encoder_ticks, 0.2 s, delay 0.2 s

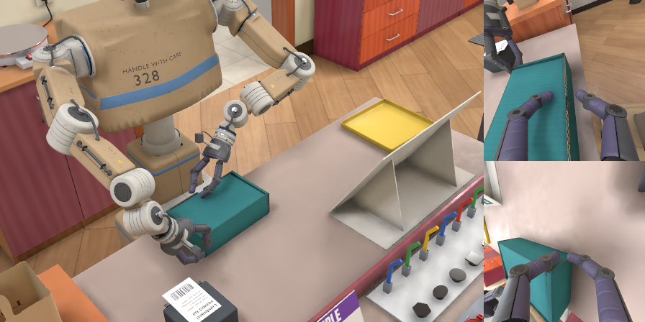R joints 90 22 -124 45 -38 52 -138, 527 -202 853, -2 59 -81, 5 -81 -59, 9, tips 0 -15 144, 0 11 144. L joints 57 18 -81 106 -35 -28 140, 356 -94 875, 22 -77 -60, -96 -7 -27, 35, tips 0 26 146, 0 -25 147. Torso joints 482. Base. Camera 1380 -701 1846, -64 48 -60, 62 78 -5
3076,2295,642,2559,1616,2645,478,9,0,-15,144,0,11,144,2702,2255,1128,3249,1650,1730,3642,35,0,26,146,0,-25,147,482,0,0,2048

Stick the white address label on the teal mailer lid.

2943,2628,925,2894,1746,2382,591,20,0,-19,146,0,18,146,2702,2251,1127,3241,1645,1736,3645,19,0,26,146,0,-21,146,482,0,0,2048
